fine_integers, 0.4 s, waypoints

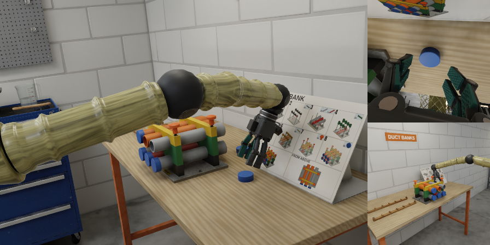R 836 -598 75, -30 37 -88, -78 -63 0, 74. Base. Camera -252 -975 526, 84 48 -25, 47 -88 -10
83591,-59758,7459,-25789,12398,6498,7439,0,0,0

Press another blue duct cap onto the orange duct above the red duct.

83595,-59662,7231,-25811,12384,6534,7439,6,0,6
